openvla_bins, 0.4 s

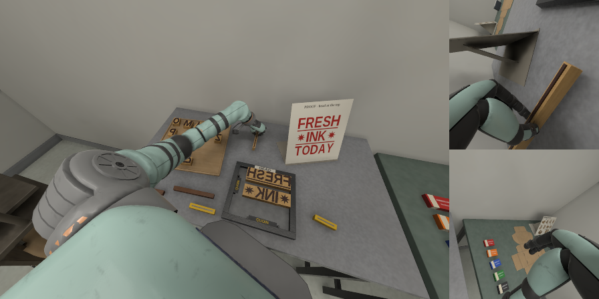R 473 -47 42, 2 62 78, 97 -21 14, 81, tips 13 -10 103, 18 89 104, 3 90 105. L 167 -77 763, 10 32 94, -97 -19 17, 1, tips 12 -28 104, 13 -47 105, 5 -37 58. Base. Head 35 50. Camera 1473, -2 -62 -79

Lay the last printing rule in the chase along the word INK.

128 128 128 128 128 128 255 128 128 128 128 128 128 128 128 128 126 128 97 129 143 145 0 128 128 128 128 128 128 128 128 125 128 128 128 128 128
